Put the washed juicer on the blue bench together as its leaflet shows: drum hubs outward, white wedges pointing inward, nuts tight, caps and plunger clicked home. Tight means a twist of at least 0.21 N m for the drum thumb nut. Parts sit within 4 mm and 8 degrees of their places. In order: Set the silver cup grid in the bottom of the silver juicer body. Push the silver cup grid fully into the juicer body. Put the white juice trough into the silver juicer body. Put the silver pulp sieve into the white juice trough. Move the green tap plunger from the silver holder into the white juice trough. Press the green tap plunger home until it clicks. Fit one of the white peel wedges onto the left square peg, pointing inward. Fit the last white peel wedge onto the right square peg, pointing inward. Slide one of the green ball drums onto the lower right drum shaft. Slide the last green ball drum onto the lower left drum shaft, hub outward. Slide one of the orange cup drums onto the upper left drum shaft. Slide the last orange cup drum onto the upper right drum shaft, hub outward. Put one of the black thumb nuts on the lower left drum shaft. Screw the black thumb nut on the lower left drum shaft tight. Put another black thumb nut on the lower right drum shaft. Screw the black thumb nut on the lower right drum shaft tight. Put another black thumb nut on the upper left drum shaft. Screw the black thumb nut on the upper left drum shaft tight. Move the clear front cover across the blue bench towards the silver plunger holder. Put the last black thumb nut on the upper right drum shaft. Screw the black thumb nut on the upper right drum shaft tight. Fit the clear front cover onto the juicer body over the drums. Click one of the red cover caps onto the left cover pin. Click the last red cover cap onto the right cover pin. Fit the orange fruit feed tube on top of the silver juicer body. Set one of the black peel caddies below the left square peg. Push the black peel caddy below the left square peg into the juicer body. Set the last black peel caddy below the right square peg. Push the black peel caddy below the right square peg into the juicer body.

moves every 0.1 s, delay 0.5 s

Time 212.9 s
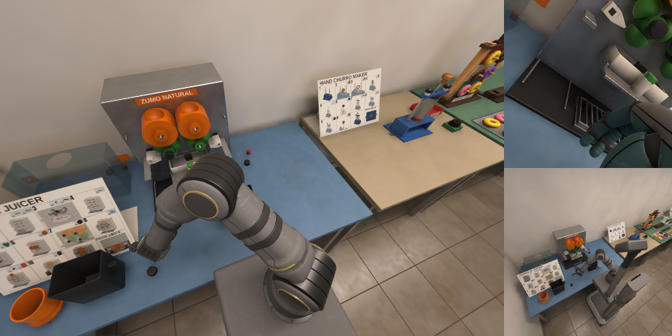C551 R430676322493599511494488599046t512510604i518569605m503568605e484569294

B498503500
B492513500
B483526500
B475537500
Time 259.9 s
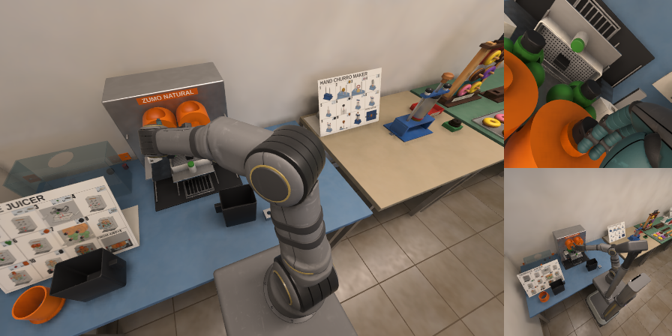C551 R427604371464500593476597491037t513512605i517560605m502564605e511553291

R477510494m500513503
R473501491m500511502
R472494490
R478488492m499499500
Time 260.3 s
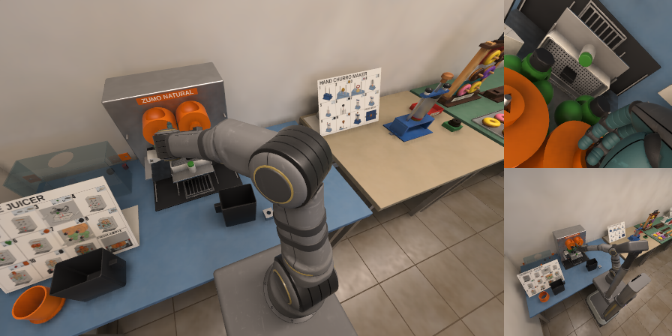C551 R432609374464500593477597491036t513513605i518565606m504559604e512552291

R484481494i498496499m498495499
R494477498i498493499m498494499
R506477502i498490499m499495499
R516482506i499490499
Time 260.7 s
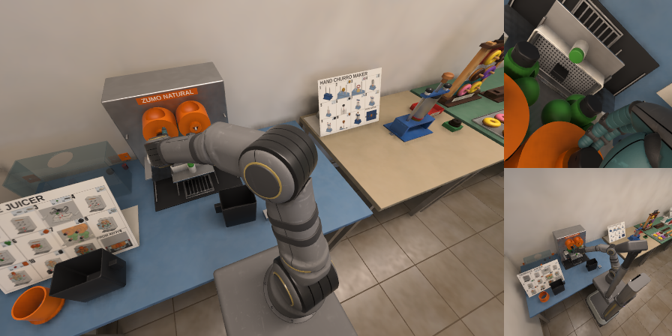C551 R427612372465500594478597491045t513513605i519567606m505573606e509554293

R524491509i500491500
R527500511i501494500m500499500
R525507511i501499500
R522513510i501503500
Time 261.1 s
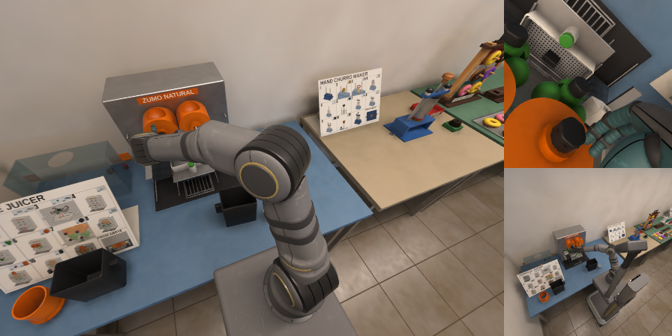C551 R422607369464500593477597491044t513512605i517571605m503568605e508555294

R518520510i501505501m501503501
R509524507m501506502
R497523502m501509502
R486518498m501511503
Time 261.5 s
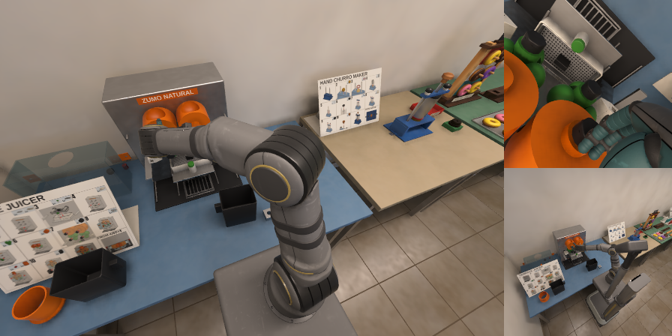C551 R428604372464500593477597491037t513512605i517561605m503564605e511553292

R477510494m500513503
R475507494m500512502
R478507496
R487509500m498500500
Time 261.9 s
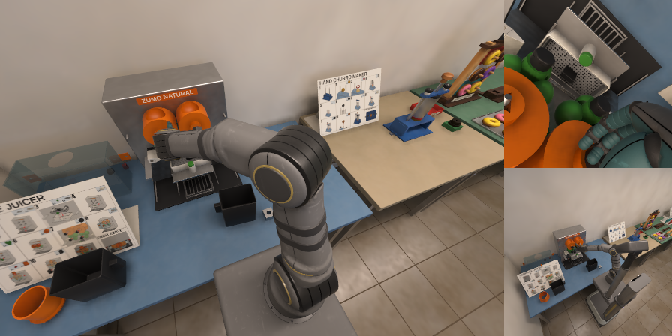C551 R432609374464500593477597491037t513513605i518565606m504559604e512552291

Rm498495500
Rm499494499
hold
hold
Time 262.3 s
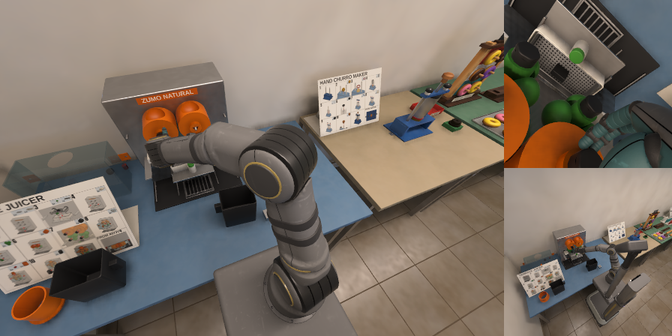C551 R427613372465500593477597491044t513513605i518566606m505572606e509554293

Rm500499500
R501500501
hold
R502500501
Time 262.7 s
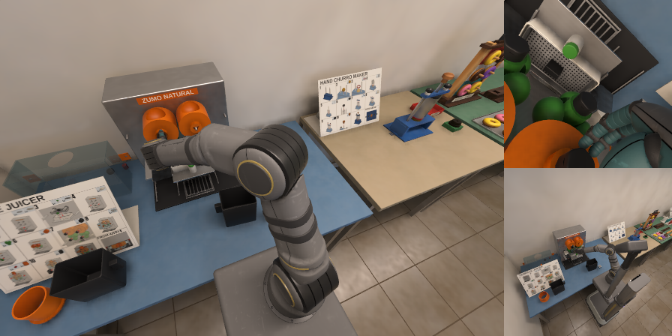C551 R424615372464500593477597491041t513513605i518566606m504567606e507556295

R502500501
hold
R501500501
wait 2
R501499501508500478500
R501499501517500456500
R501500500523500438500
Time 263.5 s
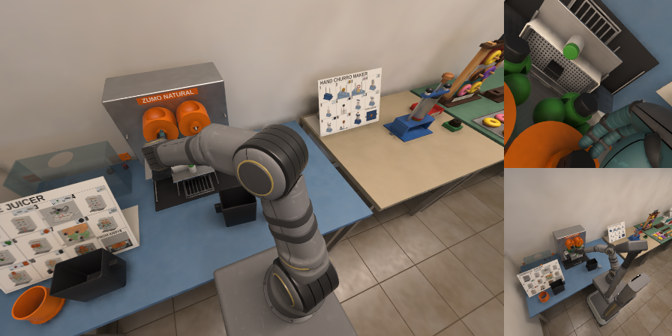C551 R425615372464500593477597491041t513512605i518566606m504566605e507556295

R501500499525500431500
R502500499526501429500
R501499499527501429500
R501499499528501429500
R500498499528501429500
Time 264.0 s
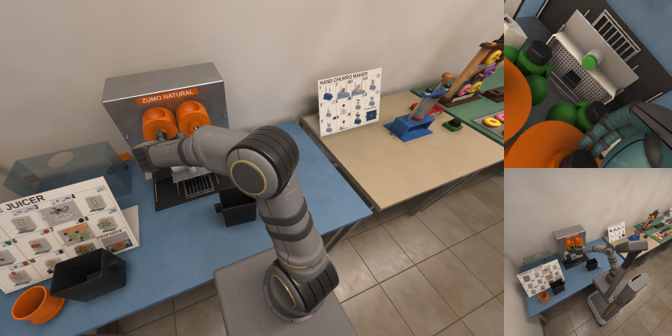C551 R425615373464499593505600503041t513512605i518566606m504566605e504557297

R500498499528501430500
R500498499528500430500
R500499499528500430500
R500499500528500429500
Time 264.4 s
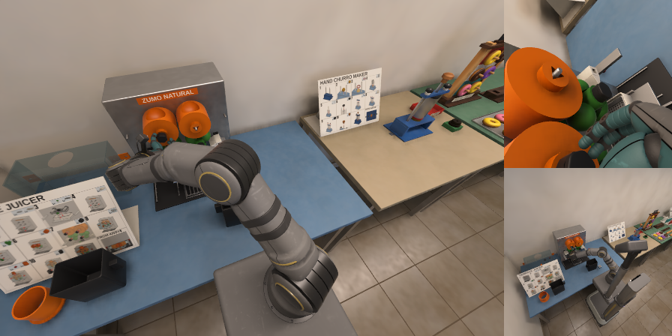C551 R425615373463501593573562528041t513512605i518566606m504566605e491566299

R500500500528500429500
R500500500528500429500
R500500500528500430500
R500500500527500430500
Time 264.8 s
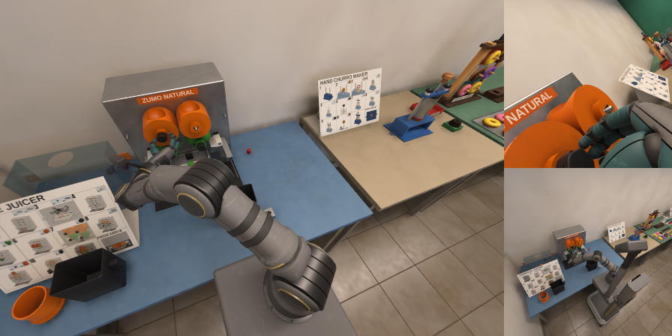C551 R425615372464501593592481536041t513512605i518566606m504566605e480577298

R500500500527500430500e499489482
R501500500527500430500
R502500500527500430500
R502501500527500430500
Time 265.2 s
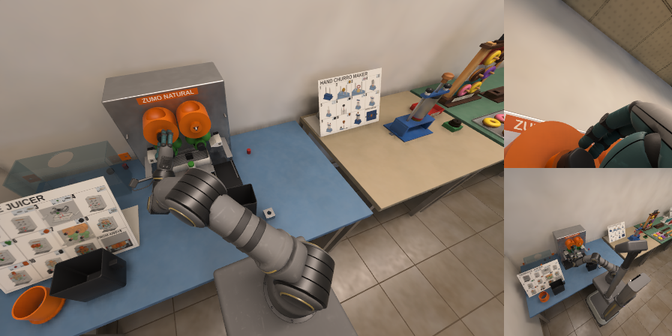C551 R425615372464501593546413518041t513512605i518566606m504566605e475581295

R502501500526500430500
R502501501526500430500e514476470
R502501501526500430500
R503501501526500430500
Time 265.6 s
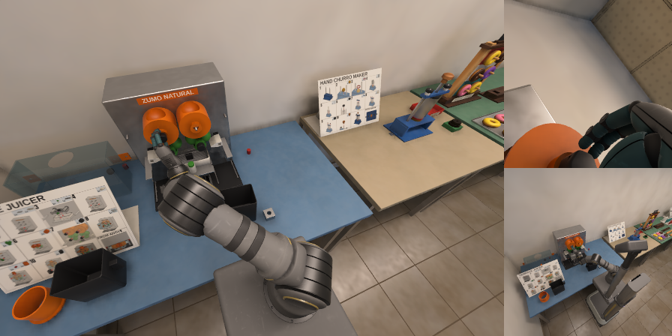C551 R424615372464500593468406488041t513512605i518566606m504566605e475578290

R503500501526500430500e515483467
R503500501526500431500
R503499501523500439500
R504498502520501449500
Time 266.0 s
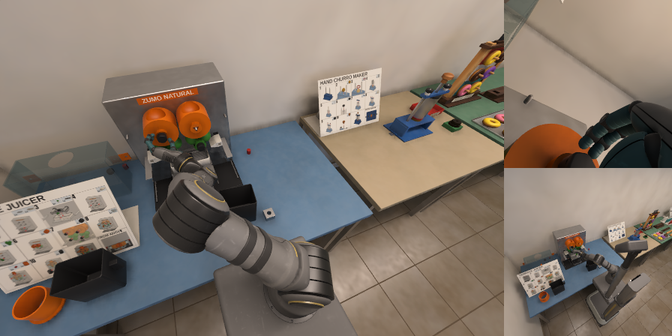C551 R424615372464500593413464467041t513512605i518566606m504566605e478571282

R503499502516501456500
R502498502513501465500
R501496502509501479500
R501496502505500490500
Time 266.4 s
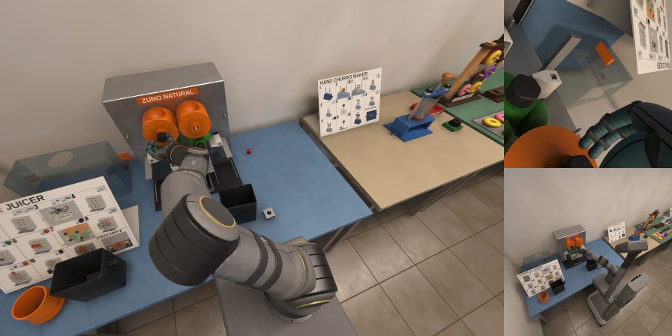C551 R424616372463500593418546467041t513512605i518566606m504566605e483565272

hold
hold
hold
hold
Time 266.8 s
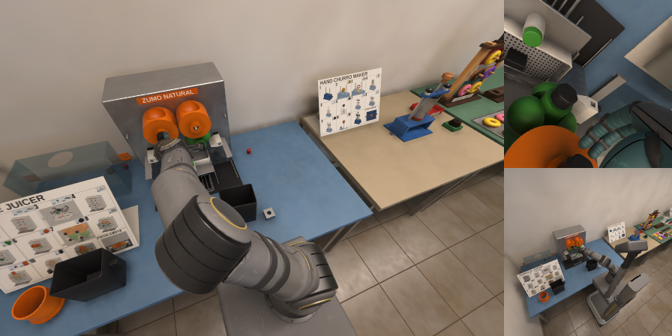C551 R425616372464501593450584480041t513512605i518566606m504566605e487562269

Rt500502500i500497500m500498500
Rt500505500i500494500m500495500
Ri500494500m500495500
Rt500505500i500493500m500495500
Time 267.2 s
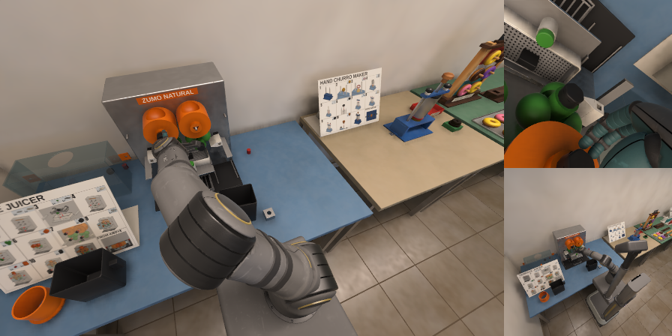C551 R425615372464500593455587482041t513512605i518566606m504566605e488561270

Rt500505500i500493500m500495500
Rt499500500i500493500m500495500
Ri500498500m500495500
Ri500499499m500495500
Rt500506499i500493498m500499499
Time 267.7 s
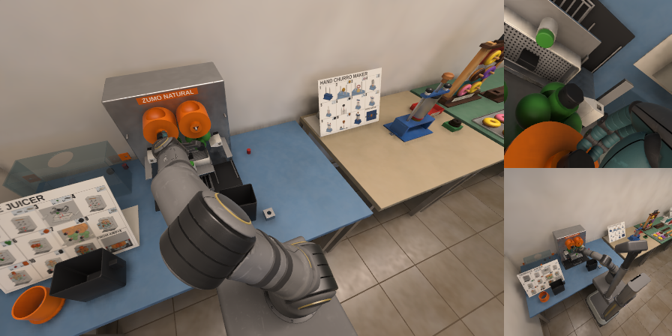C551 R425615372464500593455587482032t513516605i518560606m504561605e488561270

Rt501514497i499488497m500498498
Rt501518496i499486496m500496498
hold
R501500500500500502500
R501501500495500512500e494504495
R501501500491500524500t502517496i500486496
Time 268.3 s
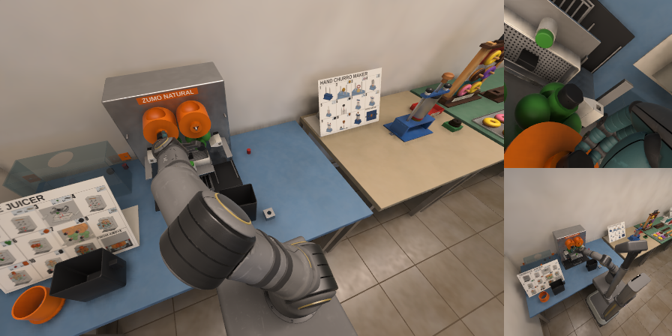C551 R425615372464501593455587482026t513517605i518556606m504556605e488561270

R500500500487500533500t503519495m500495498
R500499499484500543500t505521494i499486495e489509502
R500498500481500554500t506523493
R500498500478501562500
R501498500476501567500t506523494
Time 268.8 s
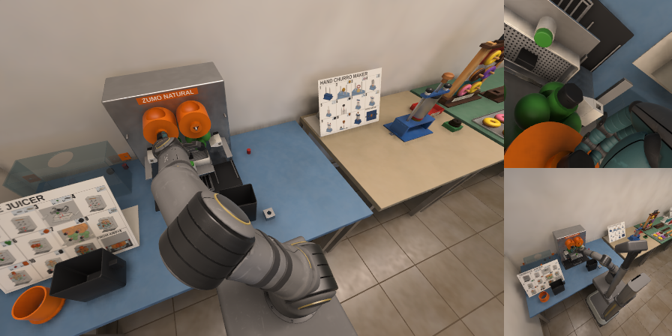C551 R425615372464501593452585481025t512518605i518555606m503555605e487561270

R502498500475501568500
R503498501475501569500e484522531
R503499501475501569500
R503499501475500569500
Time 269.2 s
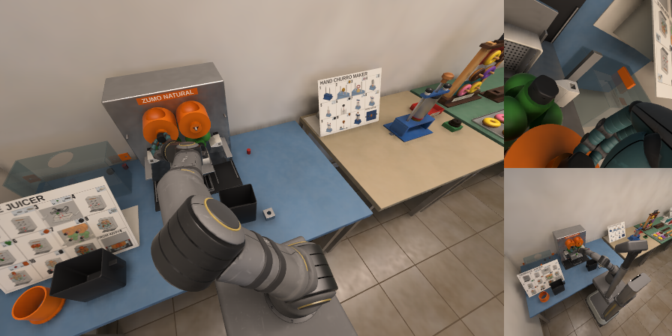C551 R424616372464502593421552468024t510517604i518553606m503554605e484564270

R503500500475500569500
R503500500474500569500
R503501500474501570500
R503501500474501570500
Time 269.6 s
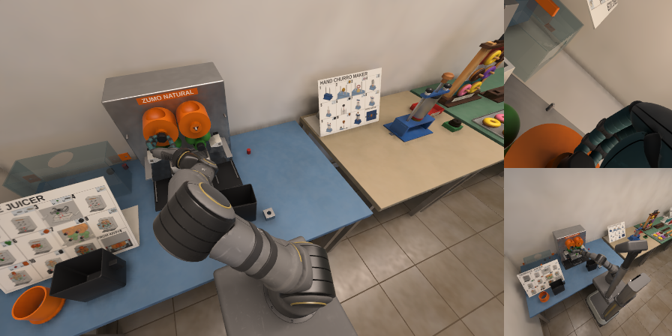C551 R424615372464501593410474466024t512518604i518554606m503554604e480568280

R503501500474500569500
R503501500474500569500t504521494i499483495e499509511
R503501500473500569500
R502501500473500569500
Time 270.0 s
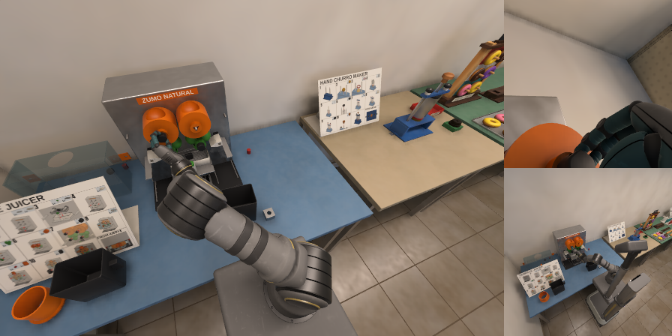C551 R424614372464500593456412483024t512518604i518555606m503555605e476576289

R502501500478500557500
R501501500486500537500
hold
hold
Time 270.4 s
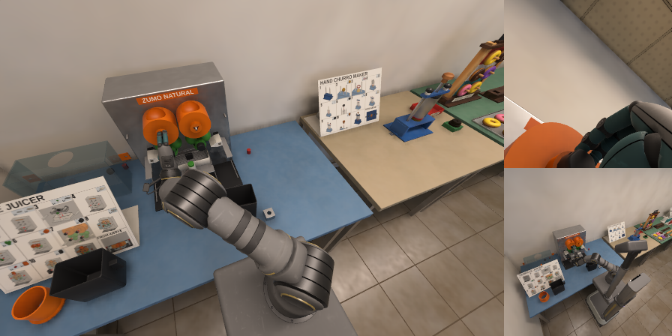C551 R425614372464500593532406512024t513519605i518555606m503555605e475581295

Rt501521494i500483494
hold
R501500500498500503500
R501500500491500521500
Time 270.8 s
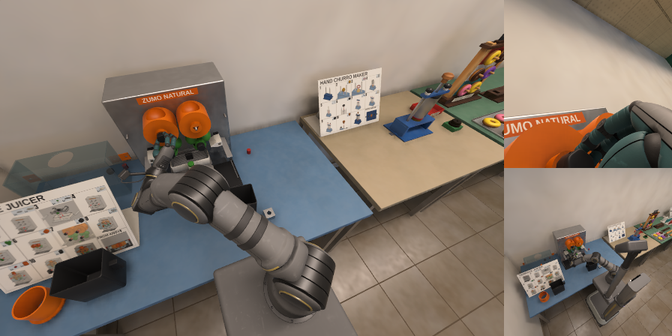C551 R425615372464500593581451531024t514519605i517555606m503555605e477580297

R501501500484499542500
R501501500478499558500
R501500500477500562500t501519495i498484495
R501500499482500546500t501517495i498486495m501497499
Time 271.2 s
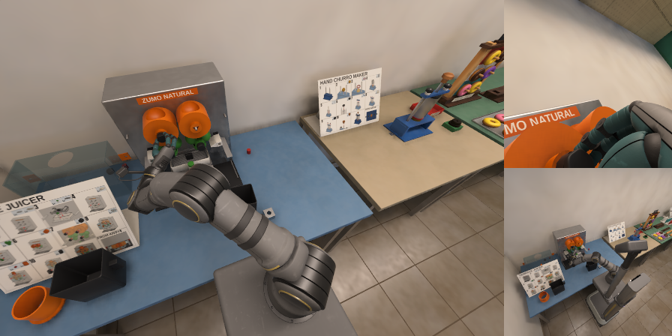C551 R425615372465500593584456532024t514519605i519555606m503555605e477580297

Rt502519494i498484494
Rt503521494i498484494m500496499
Rt504522494
Rt505522494
